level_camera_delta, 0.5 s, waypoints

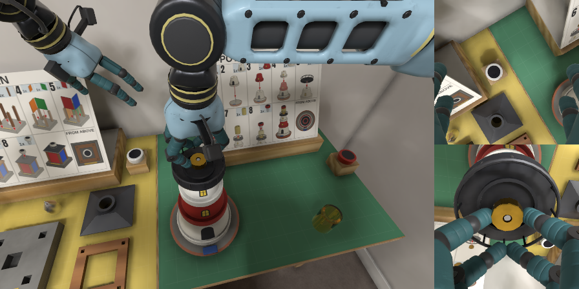R -39 283 241, -6 99 12, -94 -2 -35, 24, tips 18 -19 131, 19 21 131, -19 7 127, -19 -7 127. L -239 248 393, 14 91 40, 94 0 -33, 112, tips 18 64 131, 19 -64 131, -19 -64 131, -19 64 131. Base. Camera 1331, 0 74 67, 100 0 0

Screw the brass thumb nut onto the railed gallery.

R521501492501650500485t500511496i500483494m500497499r500502499 L500500500500500500500t500500500i500499500m500499500r500500500 B500500500
